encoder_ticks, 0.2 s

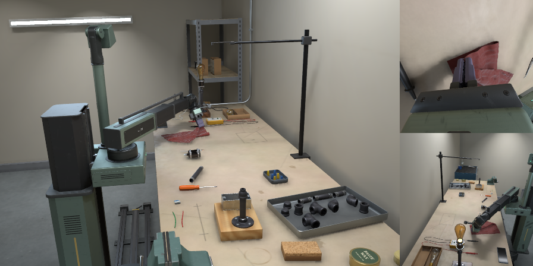R joints -60 207 186 -28 -102 45, 496 614 43, 30 -41 -86, 14 -87 46, 2. Torso joints 631. Base. Camera 237 -1675 705, 10 95 -30, 99 -12 -3
1361,207,186,1727,889,2558,2,631,0,0,2048

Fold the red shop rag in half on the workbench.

1381,204,183,1819,934,2559,0,631,0,0,2048
